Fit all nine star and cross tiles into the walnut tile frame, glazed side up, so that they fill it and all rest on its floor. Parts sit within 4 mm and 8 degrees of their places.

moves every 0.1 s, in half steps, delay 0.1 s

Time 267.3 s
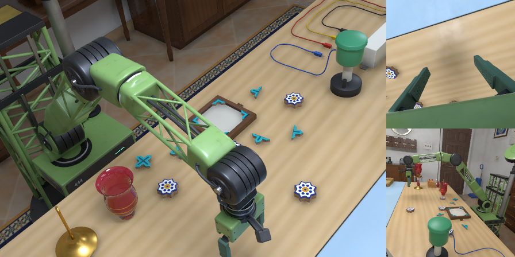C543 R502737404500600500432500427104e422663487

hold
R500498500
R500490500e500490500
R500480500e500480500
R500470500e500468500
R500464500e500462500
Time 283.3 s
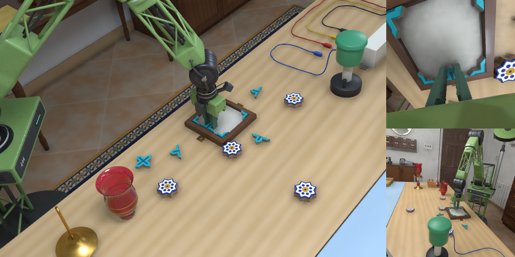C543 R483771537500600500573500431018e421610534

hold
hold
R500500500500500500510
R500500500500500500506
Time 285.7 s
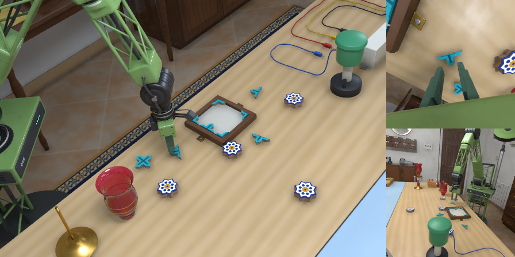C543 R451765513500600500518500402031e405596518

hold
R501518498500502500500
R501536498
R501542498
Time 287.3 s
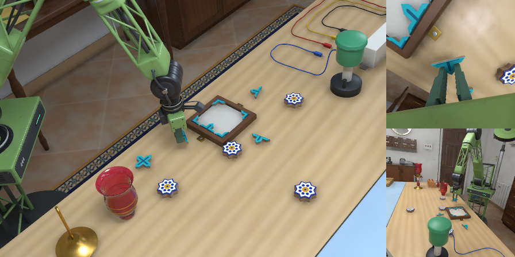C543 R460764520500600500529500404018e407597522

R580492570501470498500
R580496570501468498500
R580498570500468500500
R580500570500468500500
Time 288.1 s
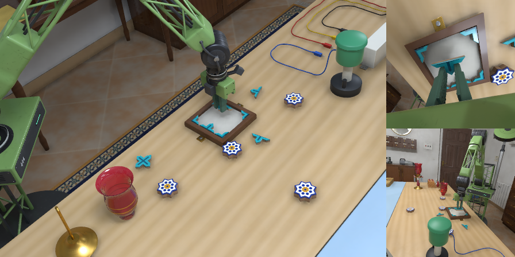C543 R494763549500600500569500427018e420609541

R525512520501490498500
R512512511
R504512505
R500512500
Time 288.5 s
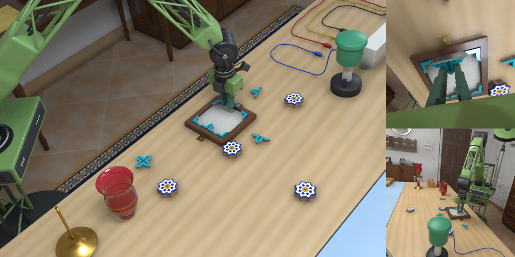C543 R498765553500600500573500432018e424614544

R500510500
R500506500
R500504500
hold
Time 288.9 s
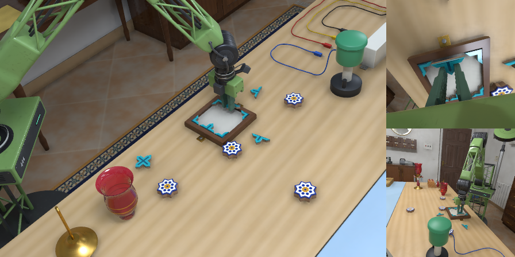C543 R499767553500600500573500432018e425615545

hold
hold
R500504500
R500508500
R500514500
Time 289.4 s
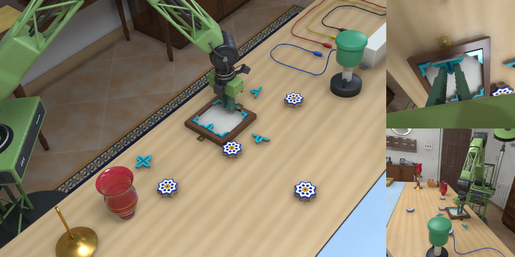C543 R498768553500600500573500432018e425615545

R500518500
R500516500
R500510500
hold
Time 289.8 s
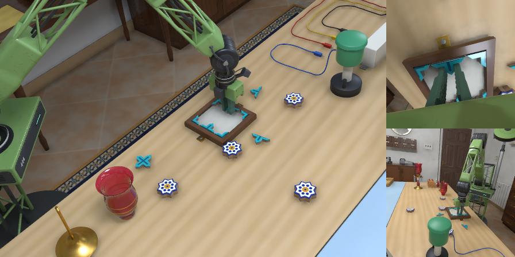C543 R498771553500600500573500432018e427617545

hold
hold
R500502500500500500510
R500502500500500500506
hold
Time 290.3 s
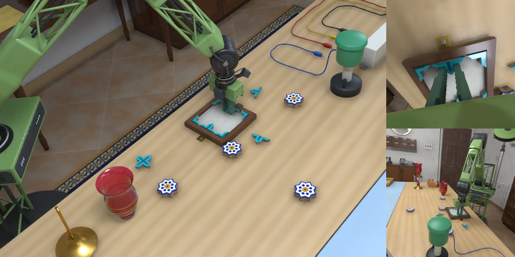C543 R498771553500600500573500432022e427617545

hold
R500490500
R500472500
R508460486500498500507
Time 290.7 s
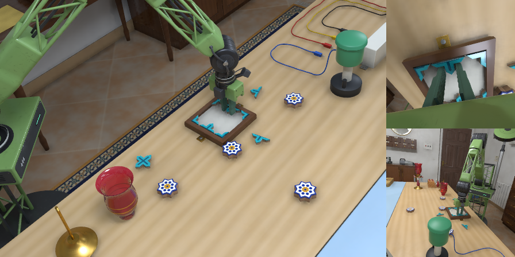C543 R498770553500600500573500432024e427617545

R523460460500494500500
R536470435499492502500
R548478419500490500500
R554486411500488500500
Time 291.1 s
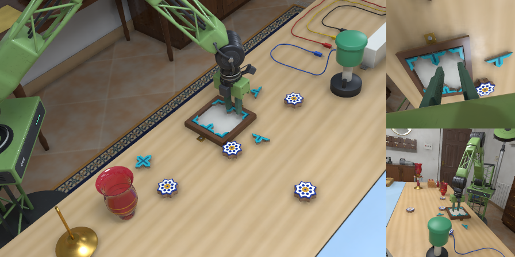C543 R504762543500600500576500435031e425614540

R556492405500488500500
R550498413500488500500
R542506424498490499500
R532512444498492499500
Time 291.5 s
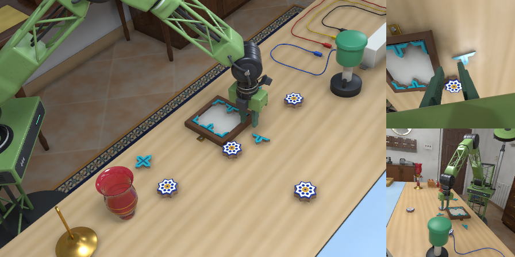C543 R515761524500600500582501442031e429619527

R522514466
R510516483500498500500
R505516493
R501512498
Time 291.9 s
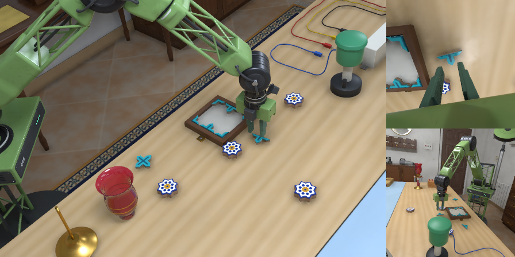C543 R519764517500600500583500445031e433624522

hold
R500502500
hold
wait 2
R498518499
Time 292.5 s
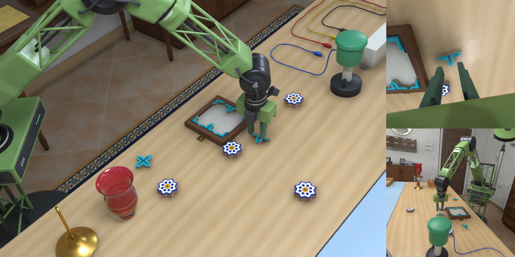C543 R519765517500600500583500445031e434625522

R500536497
R501544498
R500536500500500500482
R500522500
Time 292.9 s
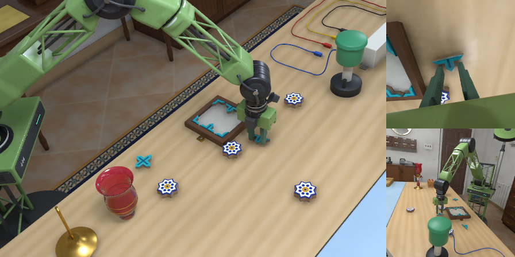C543 R519772517500600500583500445031e436628522

R500510500
hold
hold
R500502500500500500492
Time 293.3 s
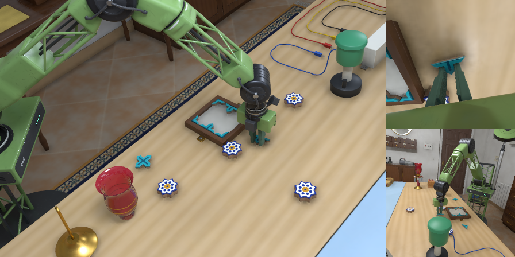C543 R519774517500600500583500445018e437630522

hold
hold
R500486500
R497468500500498500500
R487452511500488500500
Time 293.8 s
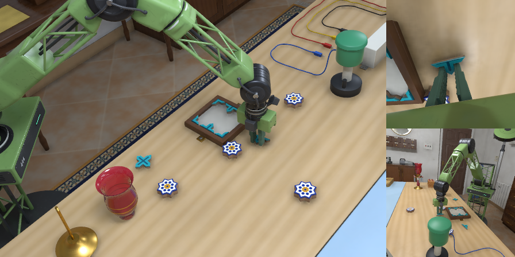C543 R519774517500600500583500445018e437629522

R475452524500474500500
R458462541500454500500
R444476554500438500500
R439488562500432500500
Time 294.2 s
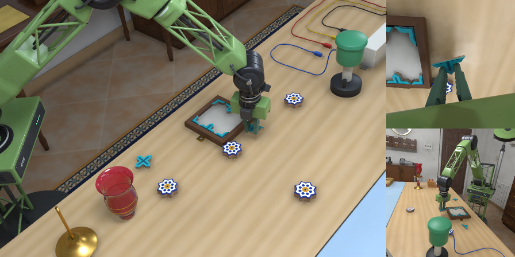C543 R514764522500600500593500462018e431621525

R437492561499432502500
R437494561499432502500
R437496561500430500500
R436500562502430501500
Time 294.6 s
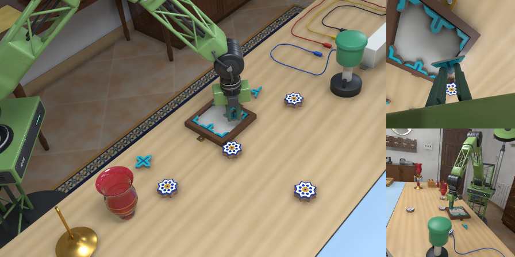C543 R501762535500600499599500513018e424612533

R438502559502432501500
R446506555500440500500
R456506545500450500500
R468510531500464500500
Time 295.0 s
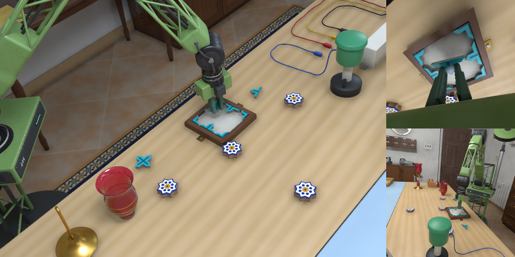C543 R488763548501600500581500559018e418607541

R479514519502478501500
R490514510502490501500
R496514502
R500512500
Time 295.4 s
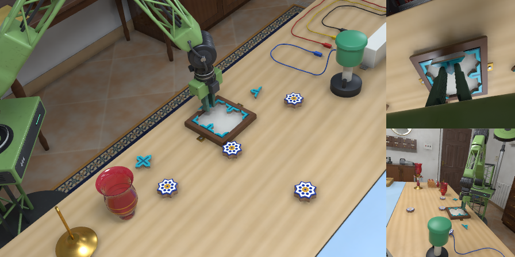C543 R483765553501600500568499573018e417607545

R500508500
R500504500
R500504500
hold
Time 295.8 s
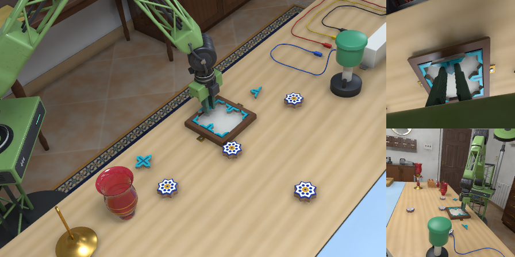C543 R482767553500600500568499573018e418608545

hold
hold
R501502498
R501506498
R503514500
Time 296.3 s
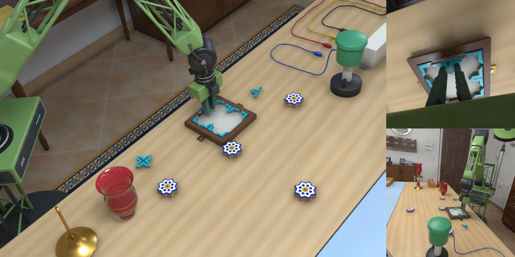C543 R483768553500600500568499573018e419608545

R502518501
R500516500
R498510499
hold
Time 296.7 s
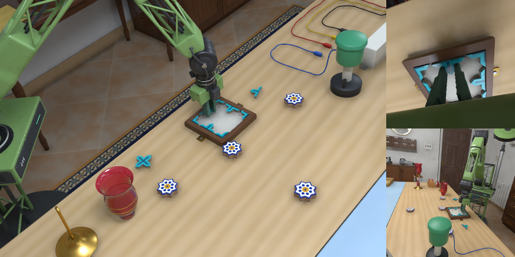C543 R483771553500600500568499573018e421610545

R500502500
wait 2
R500500500500500500510
R500500500500500500506
hold
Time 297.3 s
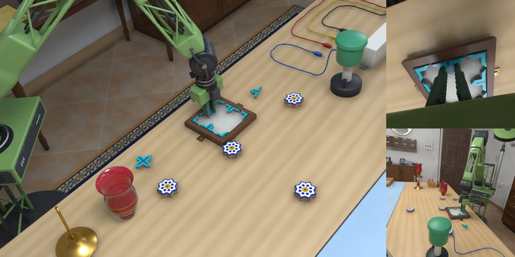C543 R483771553500600500568499573019e421610545

hold
R500492500
R500476500
R487464491500500500507
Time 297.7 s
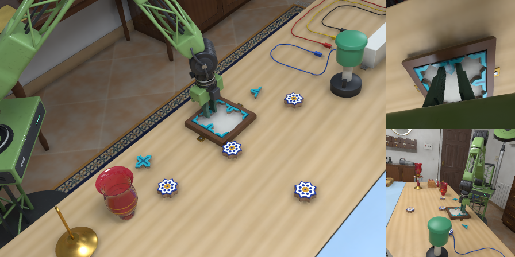C543 R483771553500600500568499573024e421610545

R464466474
R444472458500502500500
R428480446
R420484440499502502500
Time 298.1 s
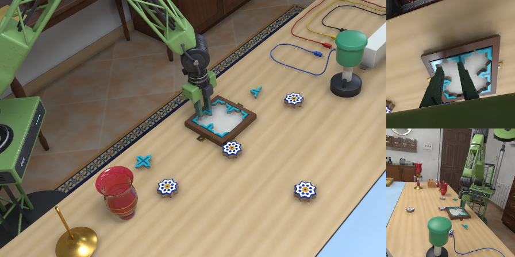C543 R476764548501600500569499573031e414603541

R417488441499504502500
R417492441
R417494441500502500500
R417496441
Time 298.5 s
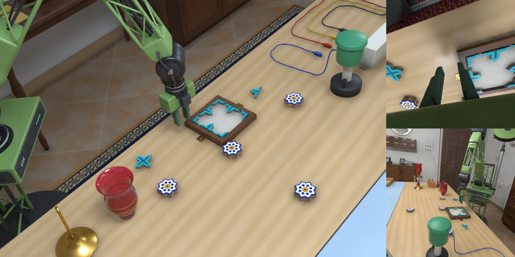C543 R458761535500600500570500571031e405595533

R418498439499502502500
R418500439
R418502439499504502500
R423504445
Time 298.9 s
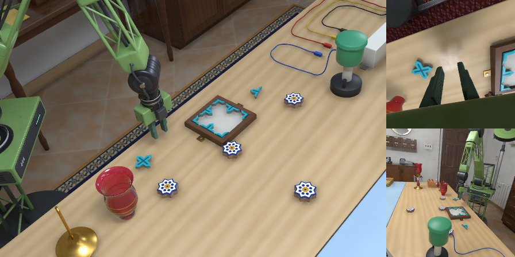C543 R441761522500600500571500570031e398590524

R433506452
R451510465
R467512477500502500500
R484514488
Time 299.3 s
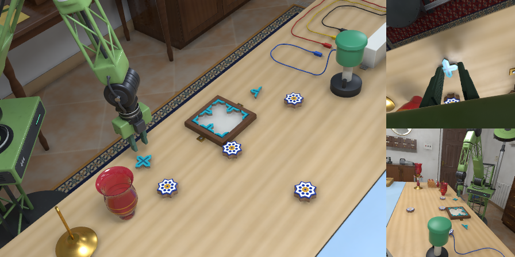C543 R426762511500600500572500569031e394588516

R493514495
R498512499
R501508498
hold
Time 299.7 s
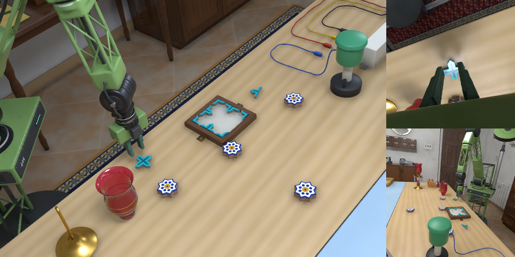C543 R424765510500600500573500569031e396589514

hold
hold
R503518500
R503536500
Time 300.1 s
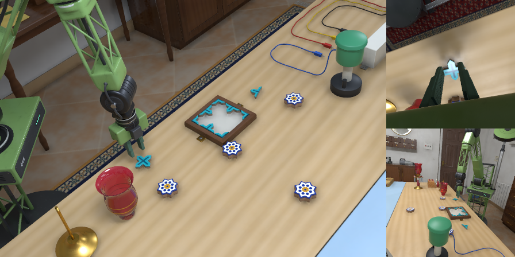C543 R424766510500600500573500569031e397590514

R503542500
R500536500500500500482
R500524500
R500512500
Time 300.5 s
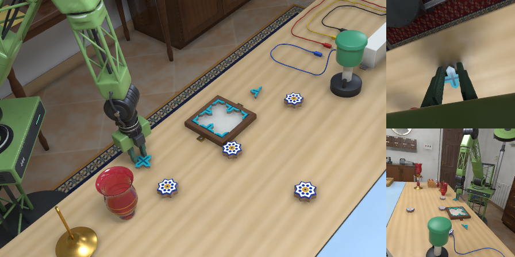C543 R425774510500600500573500569022e405596513

hold
hold
R500484500500500500492
R502466501
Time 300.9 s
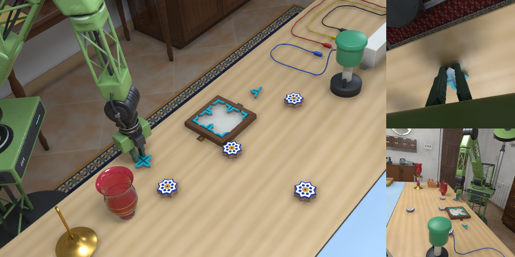C543 R425774510500600500573500569018e406597513

R515452510
R535454523500498500500
R561466539
R580478550500498500500
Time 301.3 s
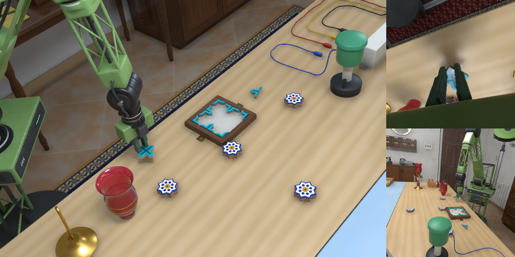C543 R430765513500600500572500569018e399591516

R590488557
R591492558500496500500
R591496558
R590498557501498498500
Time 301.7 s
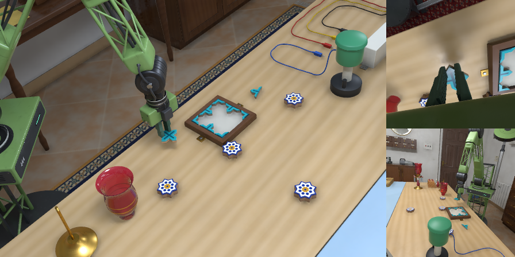C543 R449762525499600499571501571018e402593526

R590498557501498498500
R590500557
R589502558501498498500
R587504557501496498500
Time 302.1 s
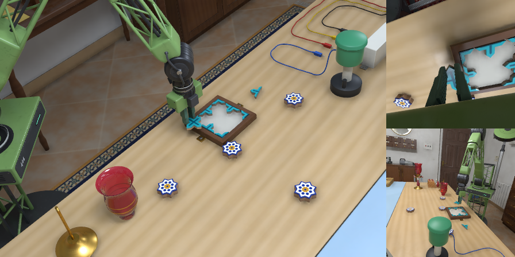C543 R468762537499600500570501572018e409598534

R578506549
R565508539
R545508530
R529512521
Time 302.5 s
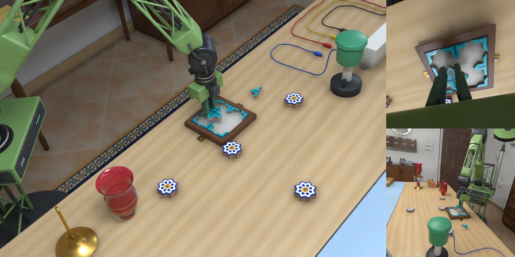C543 R484763547500600500569500573018e416605540

R514514508
R504514501500498500500
R498510499
R498508499
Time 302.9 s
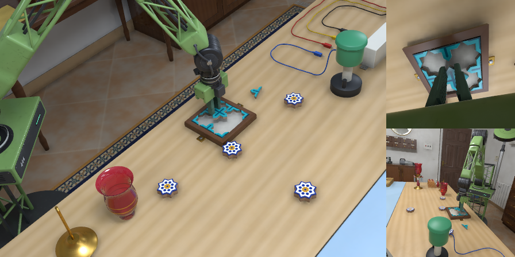C543 R487766549500600500568500573018e420609542

R500506500
R500504500
R500502500
hold
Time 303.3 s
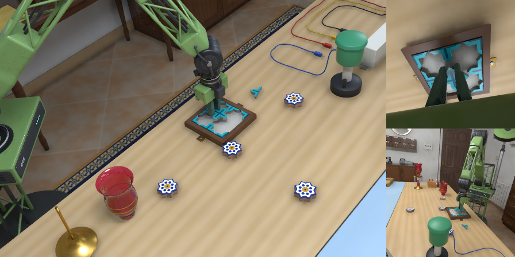C543 R487767549500600500568500573018e420610542

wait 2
R500504500498502499500
R501508498
R501514498
R501518498
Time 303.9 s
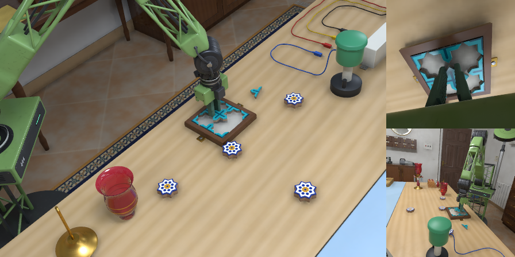C543 R487769549500600499569500573018e421610543

R500516500
R500510500
hold
hold
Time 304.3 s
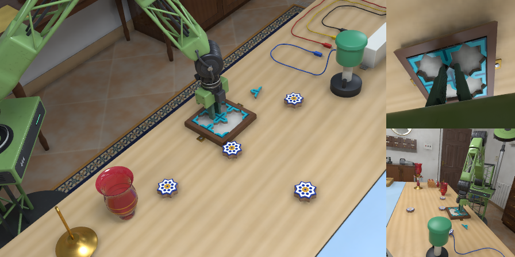C543 R487771549500600499569500573018e423612543

R500500500500500500510
R500500500500500500506
hold
hold
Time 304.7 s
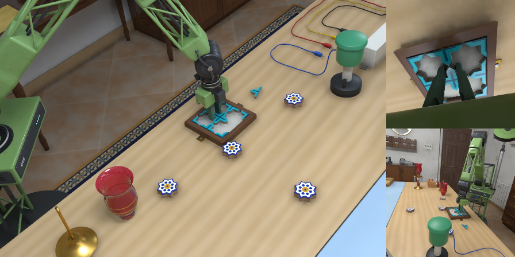C543 R487771549500600499569500573024e423612543

R500498500
R500484500
R503470502500500500507
R517462517500496500500
R536466533500490500500
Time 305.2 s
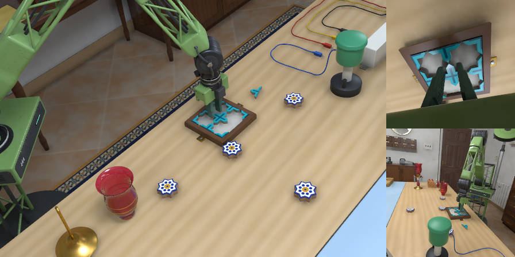C543 R487767549500600499568500573031e421610543

R554474548500486500500
R564480558500482500500
R571488563500480500500
R572492564500480500500
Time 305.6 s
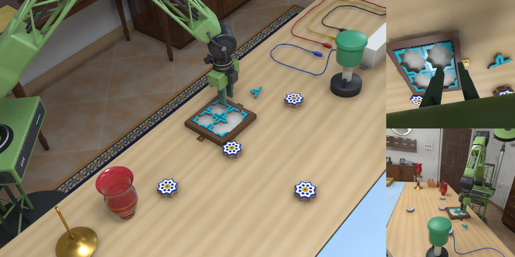C543 R499762560500600499559501580031e422612548

R572498564500482500500
R571502563501482498500
R561504556501484498500
R549508545501486498500
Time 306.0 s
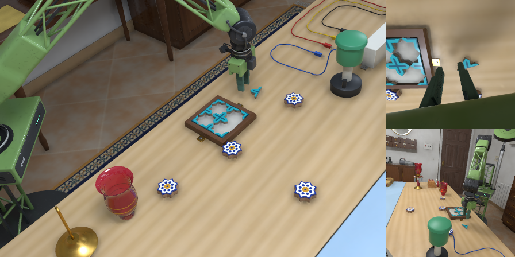C543 R515761574500600499548500588031e428621556

R533514529
R519514518500496500500
R509514509
R503514502
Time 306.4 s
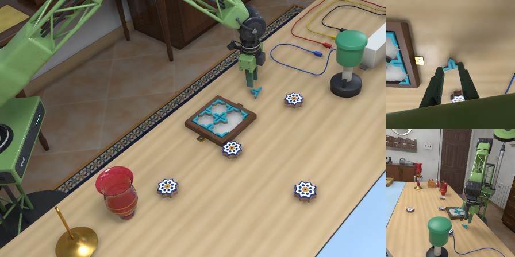C543 R521764580500600499543501590031e433628560

R501508498
hold
R500502500
hold
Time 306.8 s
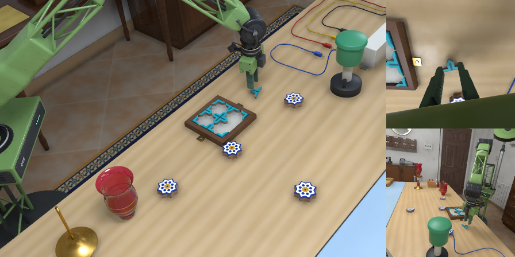C543 R521765580500600499543500590031e434629560

hold
hold
R498518499
R497536498
R498542499500498500500
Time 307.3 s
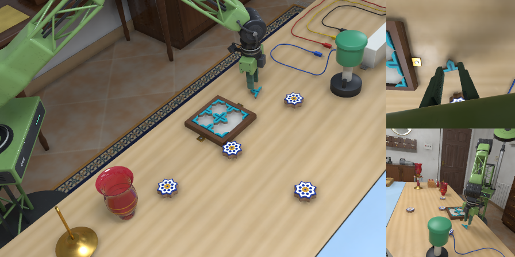C543 R521767580500600500543500590031e434630560

R498536499500498500482
R500524500
R500510500
R500500500
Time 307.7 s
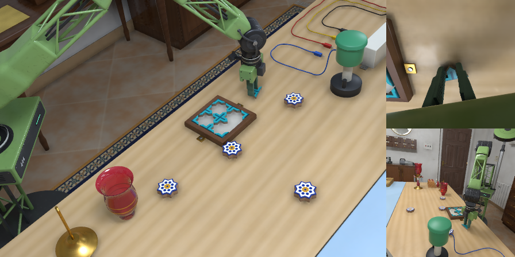C543 R521774579500600499542501591018e437634561

hold
R500500500501500498492
R500500500
hold
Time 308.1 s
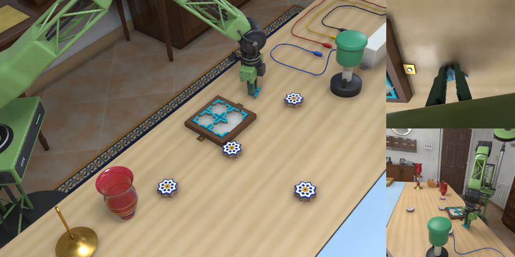C543 R521775579500600500542500591018e437634561

hold
R500484500
R500466497
R493450485500504500500
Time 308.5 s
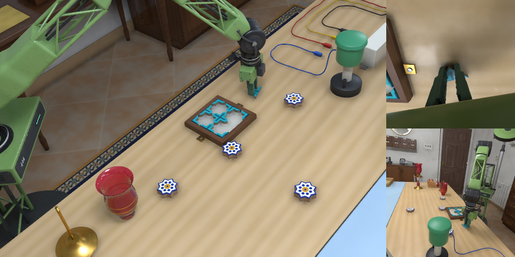C543 R521774579501600500542500591018e436633561

R483452468499508502500
R469462444499512502500
R459476424500516500500
R453488410502520501500
